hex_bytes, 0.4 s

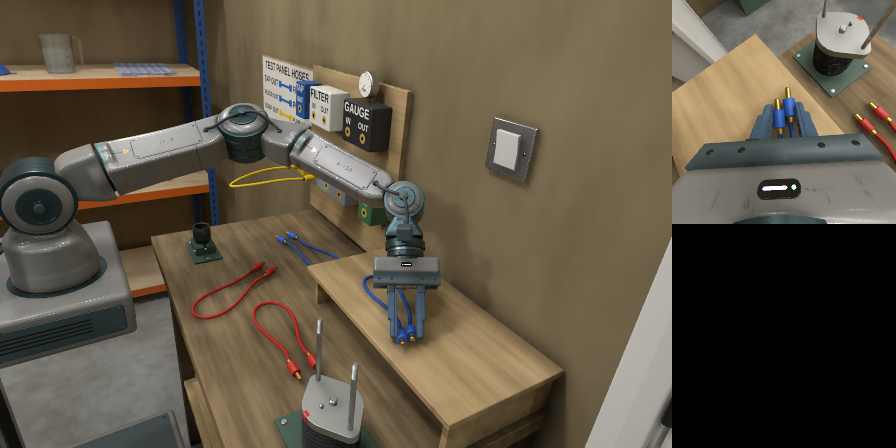R 139 474 594, 0 72 -69, -99 7 7, 32. Camera 582, 2 43 90, 100 -5 0

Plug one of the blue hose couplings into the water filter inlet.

8CC7FE6E98097E97E5FFE
